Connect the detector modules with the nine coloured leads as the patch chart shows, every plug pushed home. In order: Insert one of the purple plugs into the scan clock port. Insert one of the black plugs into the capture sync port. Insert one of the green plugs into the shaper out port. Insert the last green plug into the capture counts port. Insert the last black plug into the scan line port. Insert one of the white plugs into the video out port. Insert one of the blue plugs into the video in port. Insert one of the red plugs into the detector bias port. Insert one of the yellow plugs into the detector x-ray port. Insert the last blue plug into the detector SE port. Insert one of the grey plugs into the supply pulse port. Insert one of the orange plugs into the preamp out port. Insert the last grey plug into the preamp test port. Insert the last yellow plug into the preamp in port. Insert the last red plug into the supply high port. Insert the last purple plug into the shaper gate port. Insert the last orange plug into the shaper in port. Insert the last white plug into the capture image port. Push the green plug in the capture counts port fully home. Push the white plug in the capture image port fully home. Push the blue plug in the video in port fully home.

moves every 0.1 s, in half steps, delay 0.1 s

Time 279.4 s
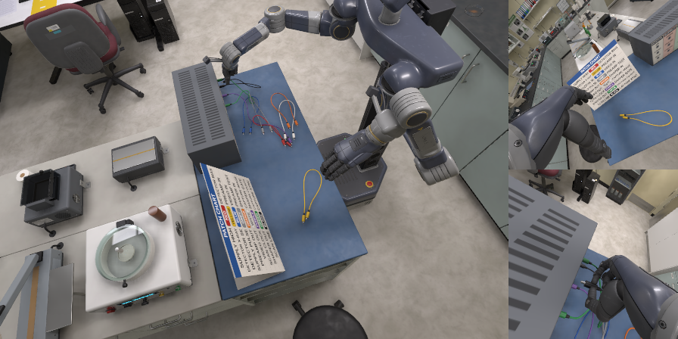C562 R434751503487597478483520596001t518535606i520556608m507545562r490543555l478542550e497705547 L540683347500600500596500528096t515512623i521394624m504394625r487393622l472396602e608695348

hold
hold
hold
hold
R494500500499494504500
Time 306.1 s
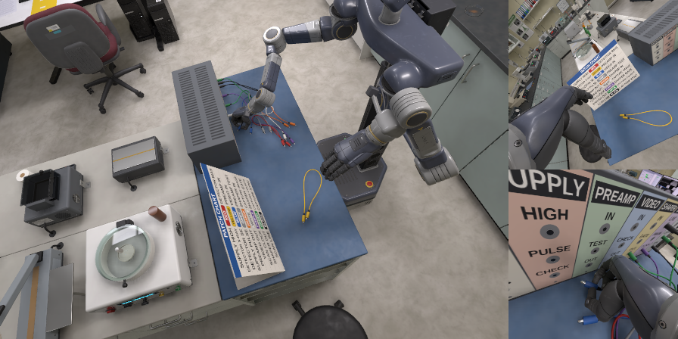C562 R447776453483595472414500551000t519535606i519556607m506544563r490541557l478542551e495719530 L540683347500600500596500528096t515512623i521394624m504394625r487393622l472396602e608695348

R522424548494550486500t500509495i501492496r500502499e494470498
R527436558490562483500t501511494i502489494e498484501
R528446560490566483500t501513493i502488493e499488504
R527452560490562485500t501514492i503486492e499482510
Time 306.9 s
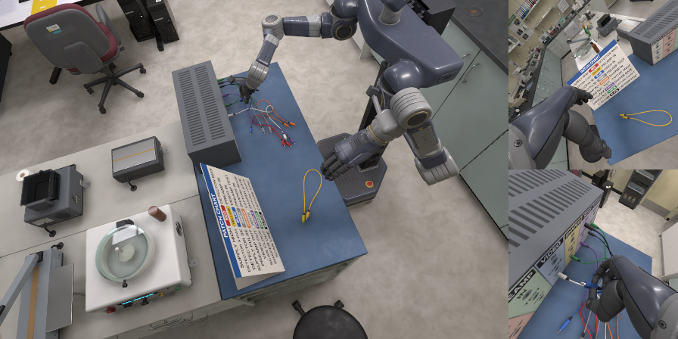C562 R455752473480594473470520593000t517535606i519556607m506545562r490543556l478542551e494706535 L541683348500600500596500528096t515512623i521394624m504394625r487393622l472396602e608695348

R503498505501502498500t502510494i501490494r500501499e500498500
Rt502507497i501494497e499500496
hold
Rt500507496
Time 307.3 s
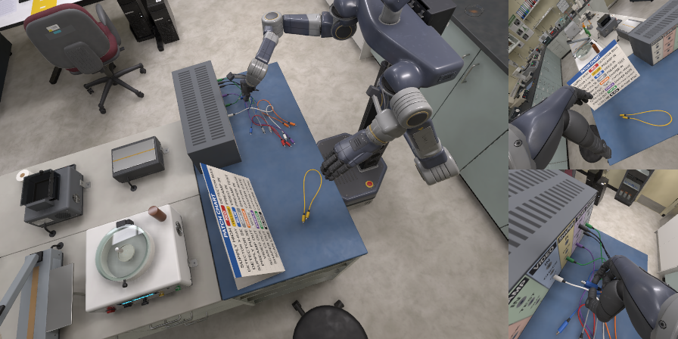C562 R456751474481595474473521594001t518535606i519556607m506545562r490543555l478542551e494704536 L540683347500600500596500528096t515512623i521394624m504394625r487393622l472396602e608695348

Ri501493496
hold
hold
hold
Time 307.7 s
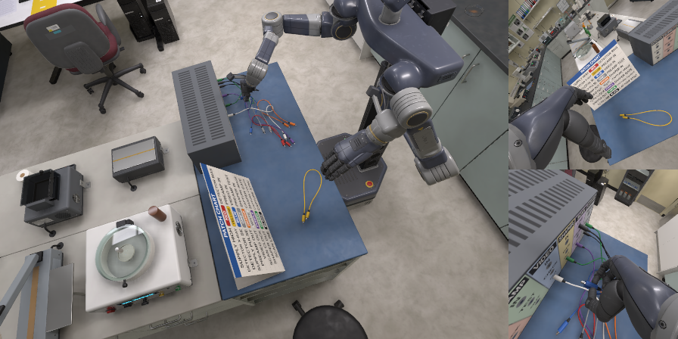C562 R456751474481595474473520594001t518535606i519556608m506545562r490544555l478542551e494704535 L541683348500600500596500528096t515512623i521394624m504394625r487393622l472396602e608695348

R486500498501502496500e496484484
R471500494503504490500e497472474
R457498490504506487500e494478455
R449498488504508485500e496486443
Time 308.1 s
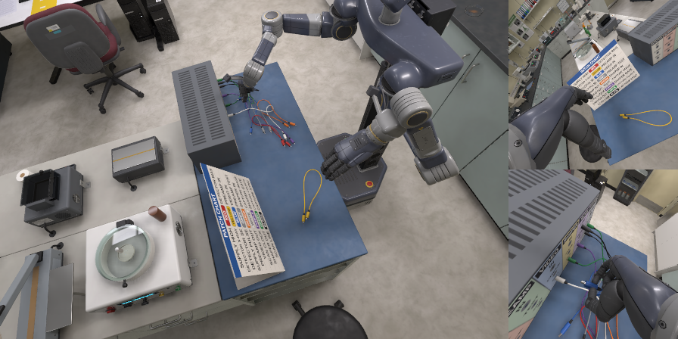C562 R453751473484596475475520595001t518535606i519556608m506545562r490544555l478542551e493701533 L541683348500600500596500528096t515512623i521394624m504394625r487393622l472396602e608695348

R457500490504506487500t501508496i502492496r500500501
R471498494503504490500t501510495i502490495
R488498499t501512494i502489493
Rt501508496i501492496r500500499
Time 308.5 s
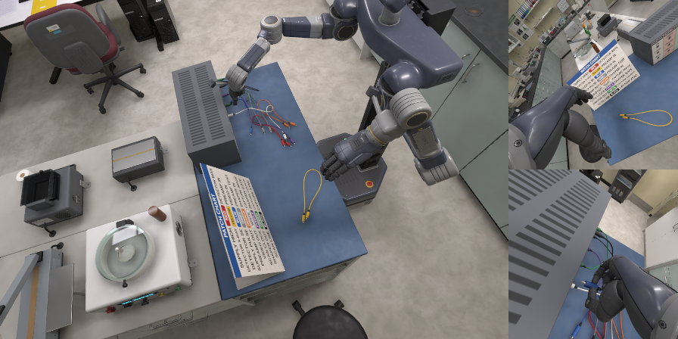C562 R443751471493597479482520596001t518535606i519556608m506545562r490543556l478542551e492699522 L540683347500600500596500528096t515512623i521394624m504394625r487393622l472396602e608695348

Rt501507496i501493496
hold
R499500502
R494500500
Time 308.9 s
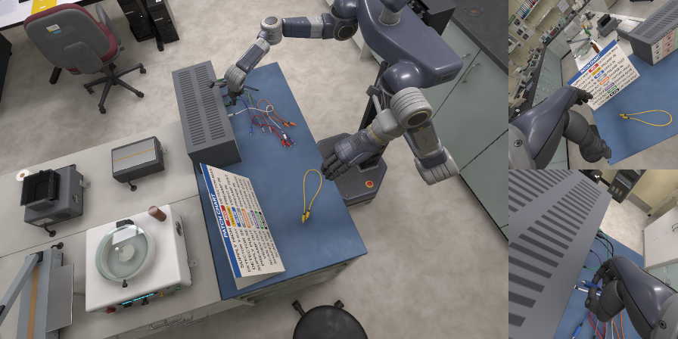C562 R443751471493597479482520596001t518535606i519556608m506545562r490543555l478542551e492699521 L541683348500600500596500528096t515512623i521394624m504394625r487393622l472396602e608695348

R488498499499500502500
R485498500
R487498501
R490498499e500492485
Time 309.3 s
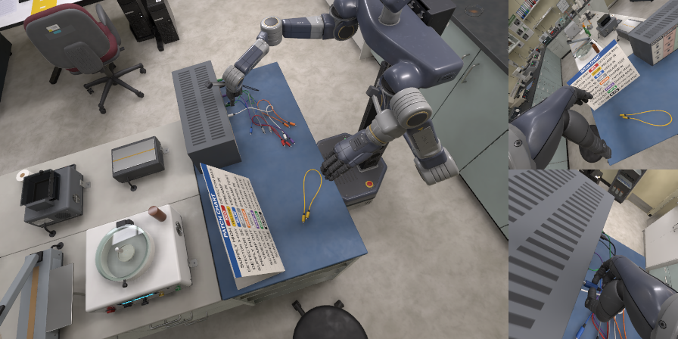C562 R441751470492597479482520596001t518535606i519556608m506545562r490543555l478542551e493699519 L541683347500600500596500528096t515512623i521394624m504394625r487393622l472396602e608695348

R490498497
R492500498
R492502498t500508496i502492495
R491498495t500510495i502490494
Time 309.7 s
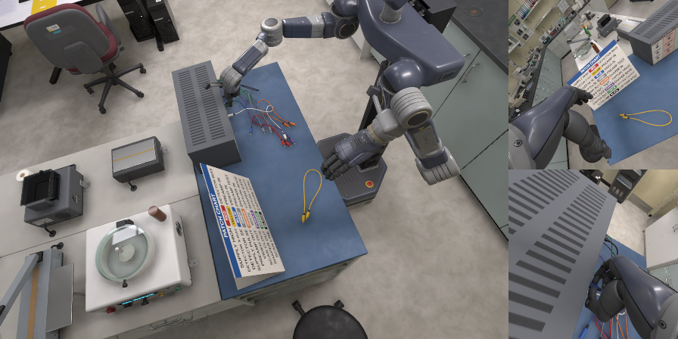C562 R439751469492597479482519596001t518535605i519556608m506545562r490543555l478542551e493698517 L541683348500600500596500528096t515512623i521394624m504394625r487393622l472396602e609695348

R489498495t501511494i502488493
R487498494t503513493i503487492
R487500494t503514492i502485490
R488498492t504516491i501483488
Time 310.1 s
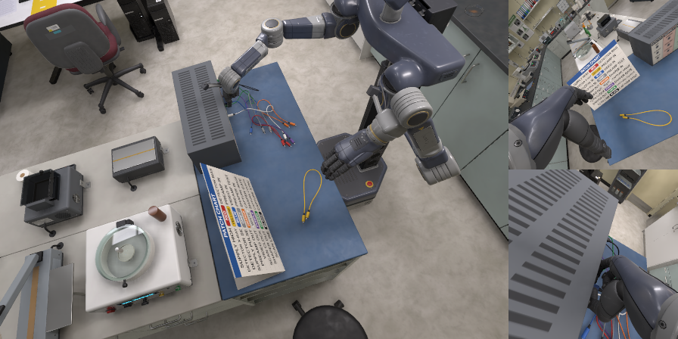C562 R437751469492597479483519597000t516536605i521557608m506545562r490543555l478542551e493698515 L541683348500600500596500528096t515512623i521394624m504394625r487393622l472396602e608695348

R489498495i504483489
R488500497498498501500
R488500497
hold
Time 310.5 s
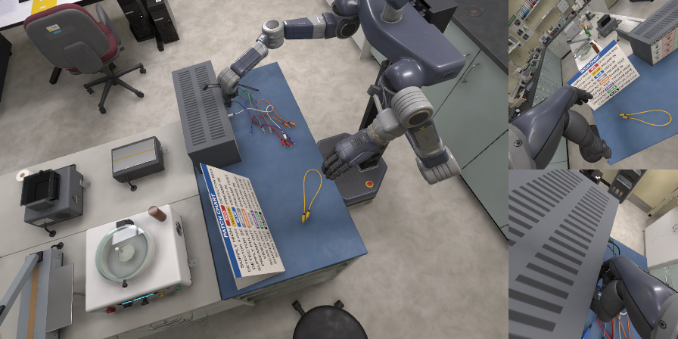C562 R437751468492597479482520596000t515536605i518557608m506545562r490543555l478542551e493698513 L541682348500600500596500528096t515512623i521394624m504394625r487393622l472396602e608695348

hold
hold
R505498504
R512500508
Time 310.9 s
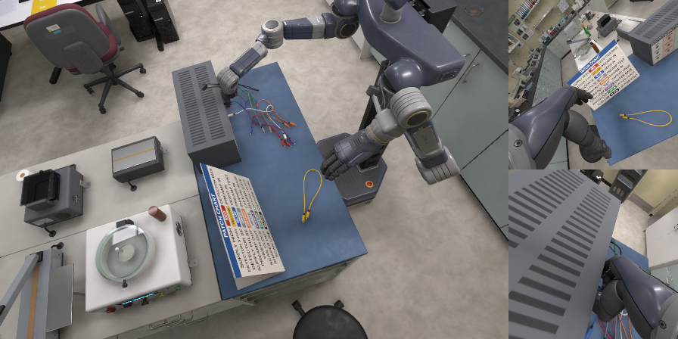C562 R436751468492597478482520596000t515536605i518557608m506545562r490543555l478542551e493698514 L541683348500600500596500528096t515512623i521394624m504394625r487393622l472396602e608695348

R512500508
hold
hold
hold
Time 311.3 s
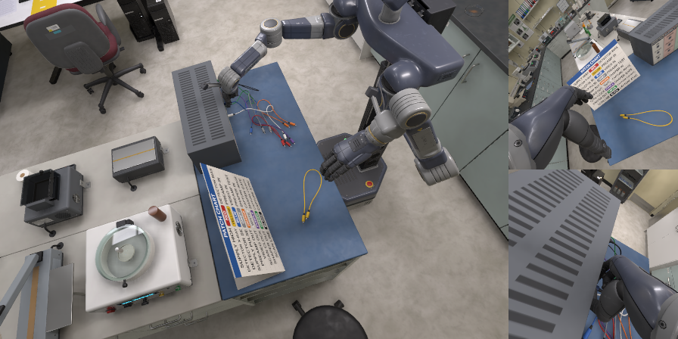C562 R436751468492597478481520596000t517536605i519556608m506545562r490543555l478542551e493698516 L540683347500600500596500528096t515512623i521394624m504394625r487393622l472396602e609695348

Rt501512494i503488492
Rt500504498i501496498
Rt500499500i500501500
Rt500498500i500502500
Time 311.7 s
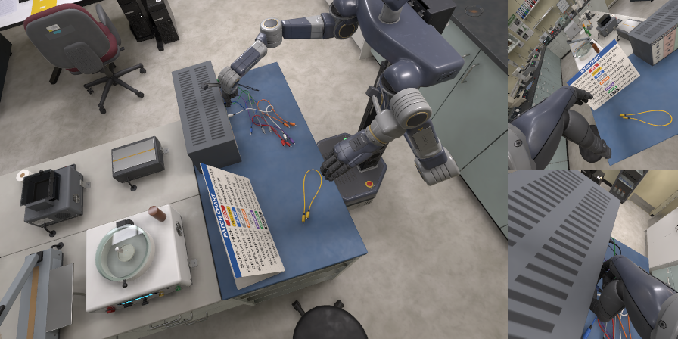C562 R436751469492597478481520596000t517535605i519556608m506545562r490543555l478542551e493698516 L540683347500600500596500528096t515512623i521394624m504394625r487393622l472396602e609695348

Rt500497500i500503499
Rt499496500i499504500
Rt500493501i499508500m500499505r500498504l500498503
R501500502t500496500i499506500m500498507r500499503l501497505
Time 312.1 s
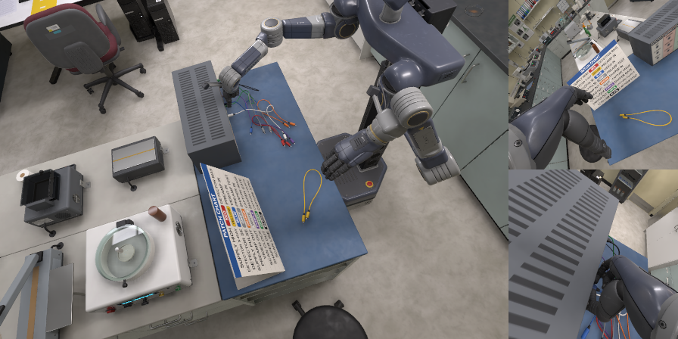C562 R437751469492597478482520596005t517532606i518560608m506545562r490543555l478542551e493699517 L541683348500600500596500528096t515512623i521394624m504394625r487393622l472396602e609695348

Rt500499501m500499508r500498507l501497505
Rt500501500m500500506r500499503l501499505
R503496503m500500505r500497504
R507490504r500499503l500500503
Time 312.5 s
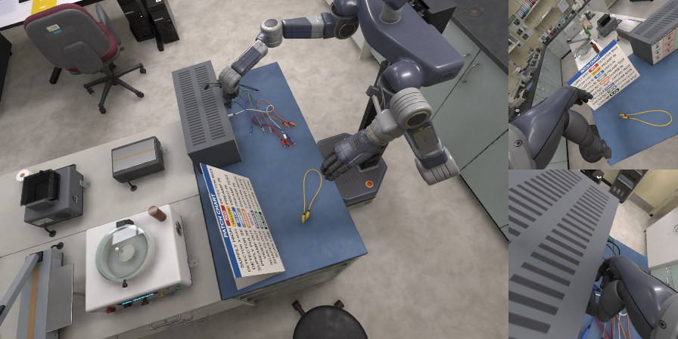C562 R437751469492597478482520596011t517528606i517565608m506543571r490541561l479539556e493699517 L541683347500600500596500528096t515512623i521394624m504394625r487393622l472396602e609695348

R514482508r500499503
R526470510500496500500
R536458512502488501500r500501502
R542456512503470503500e503466547
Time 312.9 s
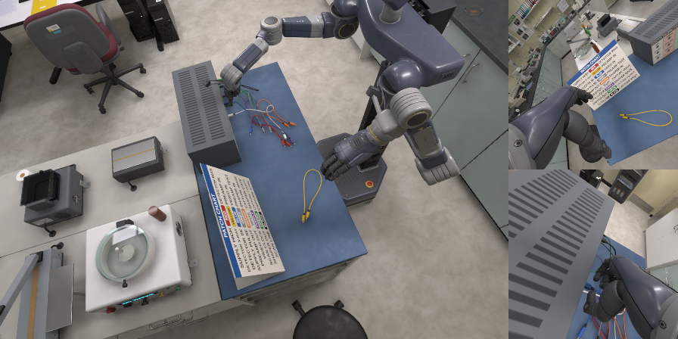C562 R440748470492597478480520596011t517529606i517566608m506543574r490539565l478539559e493697520 L540683347500600500596500528096t515512623i521394624m504394625r487393622l472396602e609695348

R548464514503454505500e506452558
R552482515502442507500e510464567
R552498515504434507500e514482575
R548508514502432509500e516494573
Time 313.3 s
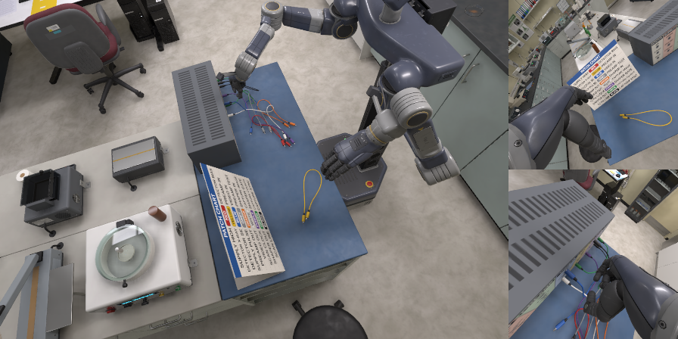C562 R450741472495598478450516585011t517529606i517566608m506543574r490540566l478539559e494689533 L541683347500600500596500528096t515512623i521394624m504394625r487393622l472396602e608695348

R547514511500430508500
R549518510500430508500
R549518510499430510500
R549516512497430510500
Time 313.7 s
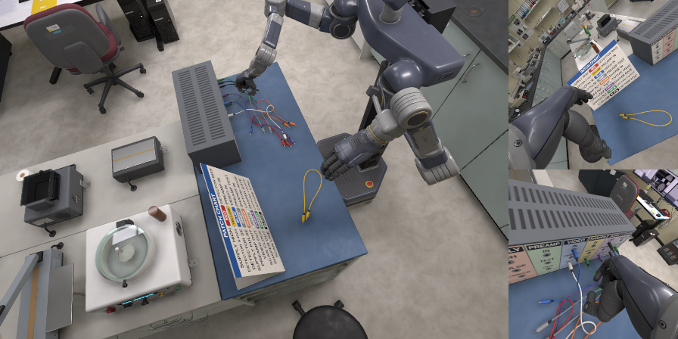C562 R461744474500598478413510548011t517529606i517566608m506543574r490540566l478539559e498690550 L540683348500600500596500528096t515512623i521394624m504394625r487393622l472396602e608695348

R549518512495430509500
R547522509493430509500
R547530509494432507500
R545540511494442505500e550538558
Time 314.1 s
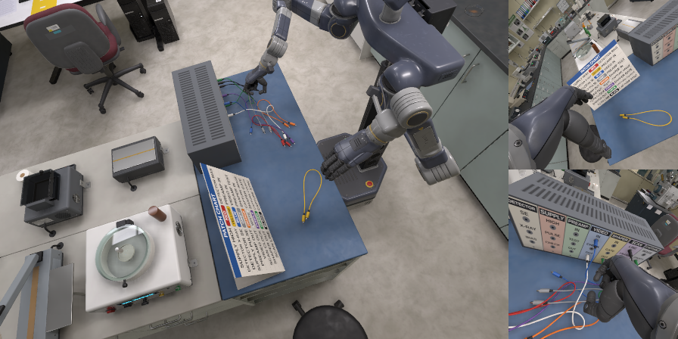C562 R472748476505597477400504496011t517529606i517566608m506543574r490540566l478539559e508697568 L541683348500600500596500528096t515512623i521394624m504394625r487393622l472396602e608695348

R543546508494454505500e544532548
R534540506495470503500
R522528504498486499500
R512514503
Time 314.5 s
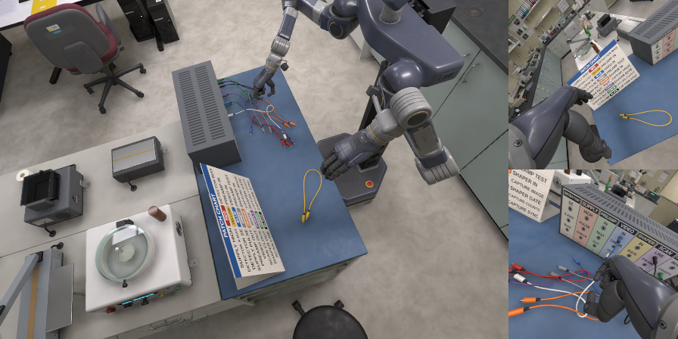C562 R480757478510597476408500462011t517529606i517566608m506543574r490540566l478539559e517704578 L541683348500600500596500528096t515512623i521394624m504394625r487393622l472396602e608695348

hold
R501500502500500500500
hold
hold
B500501500
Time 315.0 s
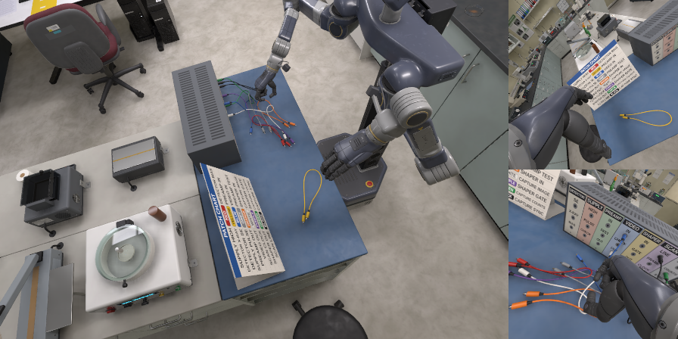C562 R482759478510597476408500460011t517529606i517566608m506543574r490540566l478539559e518706578 L541683348500600500596500528096t515512623i521394624m504394625r487393622l472396602e608695348

B500507500
B500519500
B500533500
B500544499
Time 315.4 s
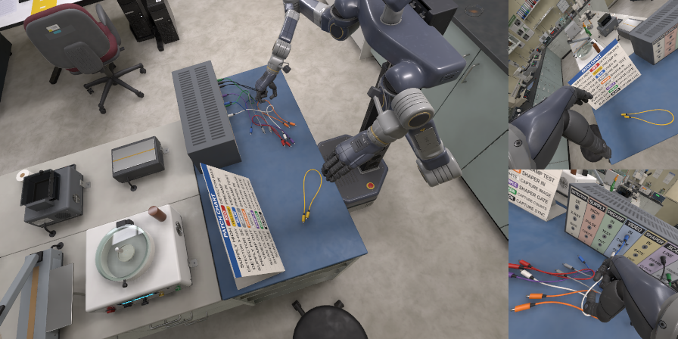C562 R483759474511596475408500460011t517529606i517566608m506543574r490540566l478539559e519706575 L541682344500600500596500528096t515512623i521394624m504394625r487393622l472396602e609695344

B500552499
B500556500
B501555500
B501551499
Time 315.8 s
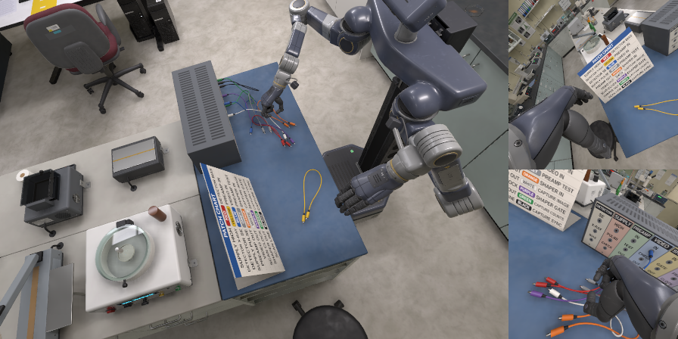C562 R490759450510597476408500460011t517529606i517566608m506543574r490540566l478539559e525706554 L548683320500600501596500528096t515512623i521394624m504394625r487393622l472396602e615695323

B500544499
B500534500
B500521500
hold
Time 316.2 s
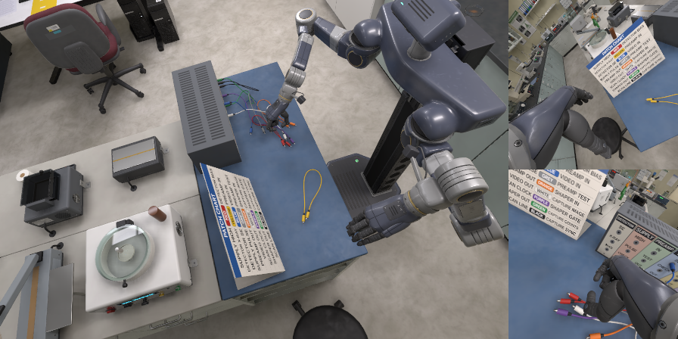C562 R494759433510597477408500460011t517529606i517566608m506543574r490540566l478539559e530706535 L553683302500600501596500527096t515512623i521394624m504394625r487393622l472396602e620695304

hold
hold
hold
hold
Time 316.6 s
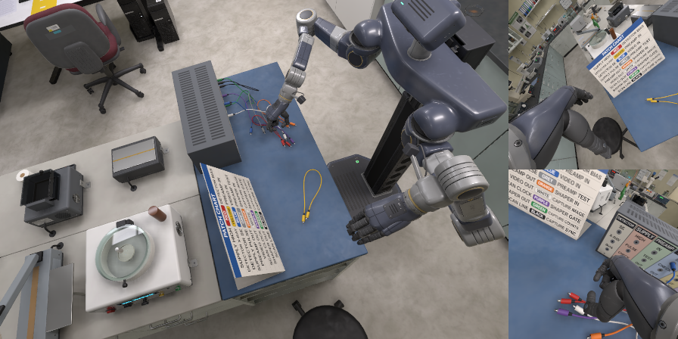C562 R494759434511596476408500460011t517529606i517566608m506543574r490540566l478539559e531706534 L552682304500600500596500527096t515512623i521394624m504394625r487393622l472396602e620695302

hold
hold
hold
hold
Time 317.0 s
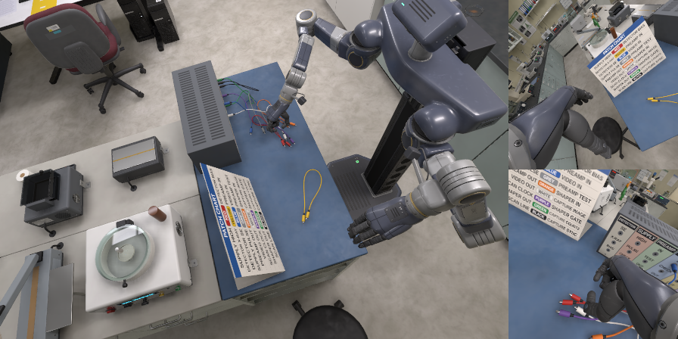C562 R495759433510597476408500460011t517529606i517566608m506543574r490540566l478539559e531706534 L553683302500600500596500527096t515512623i521394624m504394625r487393622l472396602e621695302

hold
R502510501
R504524499
R504534499
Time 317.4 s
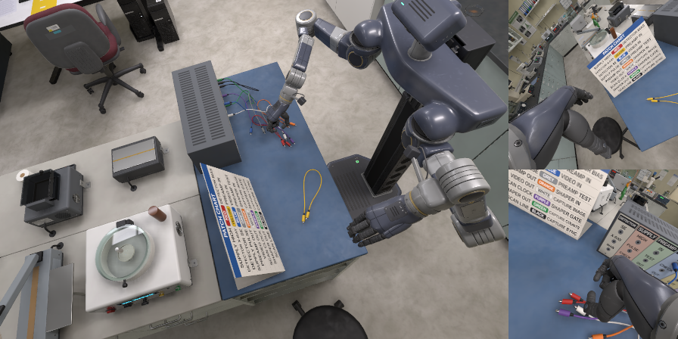C562 R495761433510597476408500460011t517529606i517566608m506543574r490540566l478539559e531706534 L553683303500600500596500527096t515512623i521394624m504394625r487393622l472396602e620695302

R506540502
R505536504
R503528503
R504516501
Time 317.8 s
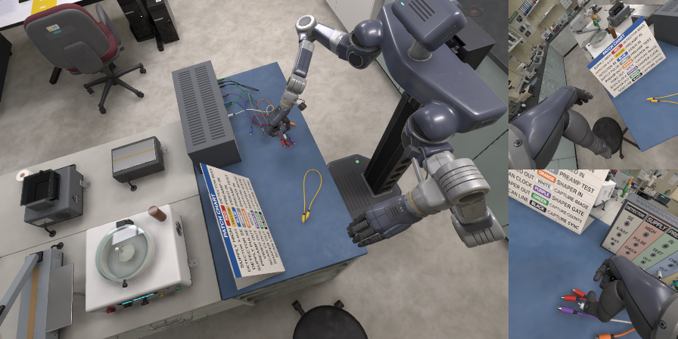C562 R495769433511597476408500460011t517529606i517566608m506543574r490540566l478539559e532712533 L553683303500600500596500527096t515512623i521394624m504394625r487393622l472396602e620695302

R502504501
hold
hold
R501498496499500502500t499491500i499508500e495498496
R498498491499502504500t498486504i498516505e491502493
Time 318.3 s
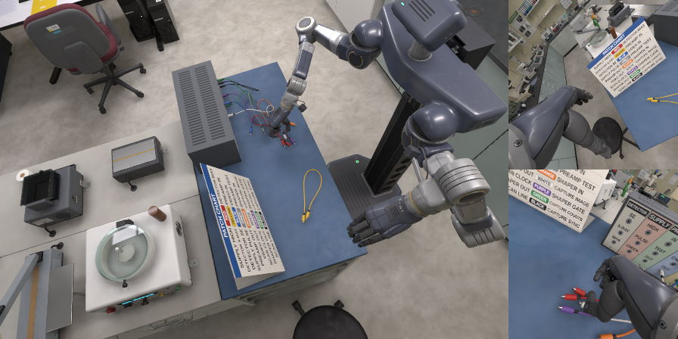C562 R495770433510597476408500460011t517528606i517566608m506543574r490540566l478539559e532714533 L553683303500600500596500527096t515512623i521394624m504394625r487393622l472396602e620695302

R498500487498502506500t498484512i498522516
R498500485496502507500t499483517i499517516
R499500483496502507500t501488513
R499500483498502508500
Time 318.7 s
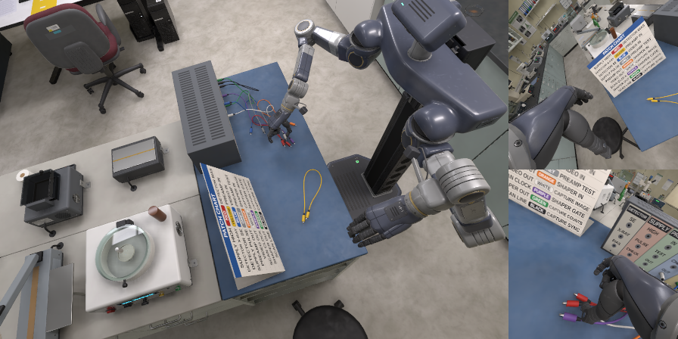C562 R494770430506596474408495462044t516508621i515590624m506543574r490540566l478539559e530716531 L553683303500600500596500527096t515512623i521394624m504394625r487393622l472396602e620695302

R496500484498502508500t500498502
R497500482496502507500t500499500
R497500482496502507500t500499500
R496500484498504508500t499500499
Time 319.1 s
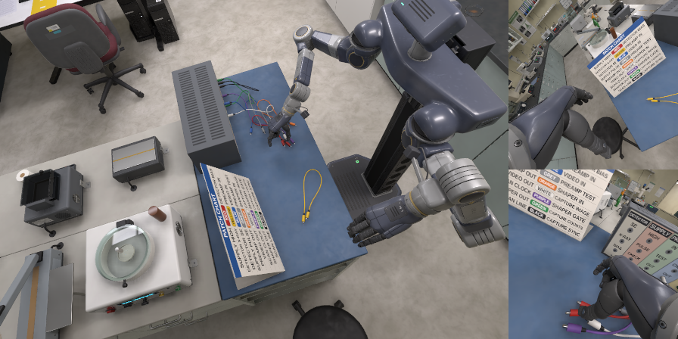C562 R493770425500596472408489463048t516504624i515590625m506543574r490540566l478539559e529721529 L553683303500600500596500527096t515512623i521394624m504394625r487393622l472396602e620695302

R498500485498504508500t499500500
R499500483496502507500t499500500
R498502485498502508500e493512488
R498504485498502506500
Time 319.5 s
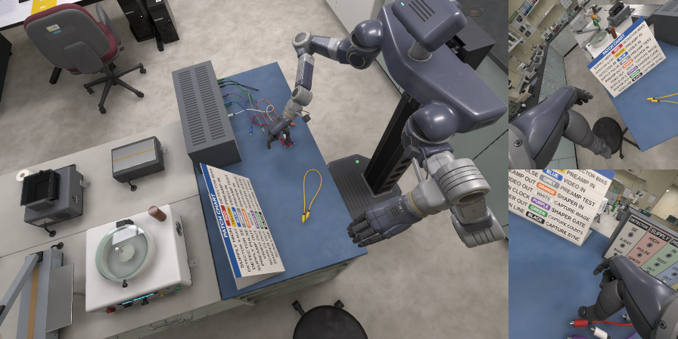C562 R492770421494595470408484465048t515503624i515590625m506543574r490540566l478539559e528725525 L553683303500600500596500527096t515512623i521394624m504394625r487393622l472396602e620695302

R499510489499500504500
R501514496
R502518501499500502500
R501520502
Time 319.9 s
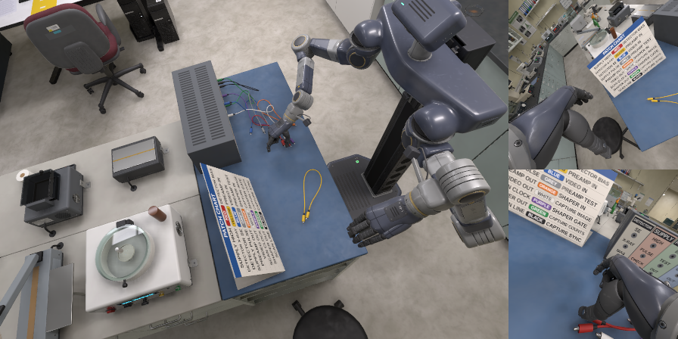C562 R492773419492595470408481466048t515503624i515590625m506543574r490540566l478539559e527728523 L553683303500600500596500527096t515512623i521394624m504394625r487393622l472396602e621695302

R503520503
R507514506
R509508513
R507502521
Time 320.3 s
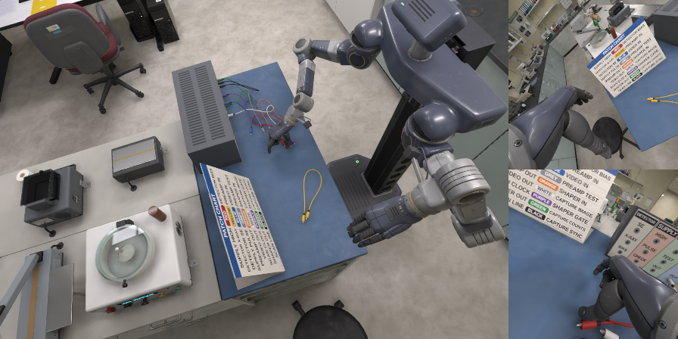C562 R492777420491595470408481466048t515503624i515590625m506543574r490540566l478539559e529731523 L553683303500600500596500527096t515512623i521394624m504394625r487393622l472396602e621695302

R501500532
R495500538e520482531
R504500537t499499500e521482529
R514500533e525490528
